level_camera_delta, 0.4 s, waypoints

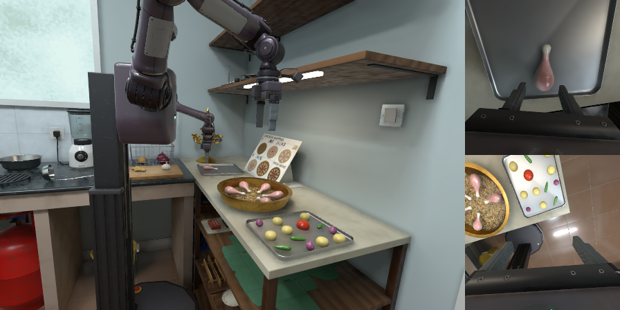R 100 36 699, 0 100 0, 17 0 -99, 110. L -159 336 1543, -1 100 0, 10 0 -100, 60. Base. Camera 410, 1 19 98, 100 -5 0

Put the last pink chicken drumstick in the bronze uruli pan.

R500500500 L502530497500498500500 B500500500
